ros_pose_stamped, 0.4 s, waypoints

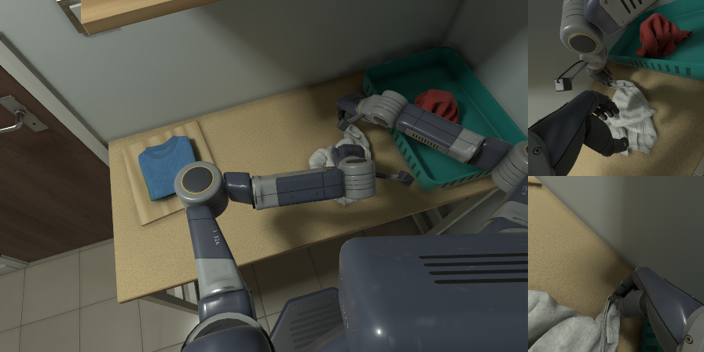R 627 -208 861, 9 2 -100, 98 17 9, 0, tips 10 54 118, 18 49 123, 2 61 127, -12 51 121, -27 52 110. L 430 -142 918, 4 0 -100, -92 39 -4, 49, tips 15 -15 124, 21 -79 126, 4 -79 125, -13 -80 121, -27 -82 110. Base. Camera 86 115 1687, 46 -4 -88, -26 -96 -9
right_pose: {position: {x: 0.6265, y: -0.2075, z: 0.8615}, orientation: {x: 0.644, y: 0.764, z: 0.036, w: 0.027}}
right_gripper: {position: 0.0000}
right_thumb: {thumb_x: 0.0098, thumb_y: 0.0537, thumb_z: 0.1185}
right_index: {index_x: 0.0181, index_y: 0.0490, index_z: 0.1225}
right_middle: {middle_x: 0.0016, middle_y: 0.0608, middle_z: 0.1273}
right_ring: {ring_x: -0.0124, ring_y: 0.0508, ring_z: 0.1214}
right_little: {little_x: -0.0273, little_y: 0.0524, little_z: 0.1096}
left_pose: {position: {x: 0.4297, y: -0.1418, z: 0.9178}, orientation: {x: -0.552, y: 0.834, z: -0.011, w: 0.016}}
left_gripper: {position: 0.0494}
left_thumb: {thumb_x: 0.0151, thumb_y: -0.0147, thumb_z: 0.1245}
left_index: {index_x: 0.0206, index_y: -0.0790, index_z: 0.1258}
left_middle: {middle_x: 0.0041, middle_y: -0.0792, middle_z: 0.1254}
left_ring: {ring_x: -0.0126, ring_y: -0.0796, ring_z: 0.1215}
left_little: {little_x: -0.0274, little_y: -0.0815, little_z: 0.1095}
base: {forward: 0.0000, left: 0.0000, turn_left: 0.000}

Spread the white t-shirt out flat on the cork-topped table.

right_pose: {position: {x: 0.6266, y: -0.2074, z: 0.8619}, orientation: {x: 0.643, y: 0.764, z: 0.036, w: 0.027}}
right_thumb: {thumb_x: 0.0196, thumb_y: 0.0722, thumb_z: 0.1070}
right_index: {index_x: 0.0192, index_y: 0.0376, index_z: 0.1171}
right_middle: {middle_x: 0.0043, middle_y: 0.0458, middle_z: 0.1199}
right_ring: {ring_x: -0.0123, ring_y: 0.0503, ring_z: 0.1212}
right_little: {little_x: -0.0272, little_y: 0.0524, little_z: 0.1096}
left_pose: {position: {x: 0.4404, y: -0.1885, z: 0.8985}, orientation: {x: -0.606, y: 0.795, z: -0.026, w: 0.024}}
left_gripper: {position: 0.0491}
left_thumb: {thumb_x: 0.0150, thumb_y: -0.0149, thumb_z: 0.1244}
left_index: {index_x: 0.0206, index_y: -0.0788, index_z: 0.1257}
left_middle: {middle_x: 0.0041, middle_y: -0.0790, middle_z: 0.1254}
left_ring: {ring_x: -0.0126, ring_y: -0.0792, ring_z: 0.1215}
base: {forward: 0.0001, left: 0.0000, turn_left: 0.000}
